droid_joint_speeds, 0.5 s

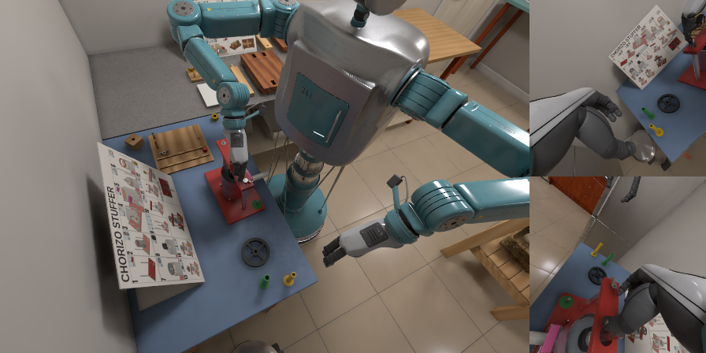R joints 96 35 -104 119 57 -49 46, 426 -34 208, 0 0 -100, 63 78 0, 29, tips 15 17 124, 14 79 125, 7 43 74. L joints 128 81 -120 120 86 -54 15, 450 333 301, 0 0 -100, -91 42 0, 52, tips 15 -13 124, 21 -80 125, 4 -80 125. Torso joints 349. Base. Camera 730 286 840, -45 -33 -83, -70 71 10

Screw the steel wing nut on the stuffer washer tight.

[0.09, -0.02, 0.04, -0.07, 0.23, 0.03, -0.21, 0.80, 0.001, 0.021, -0.002, 0.000, 0.005, 0.000, 0.000, 0.000, 0.000, 0.00, 0.00, 0.00, -0.01, 0.00, 0.00, 0.00, 0.46, 0.000, 0.000, 0.000, 0.000, 0.000, 0.000, 0.000, 0.000, 0.000, 0.000, 0.000, 0.000, 0.000]
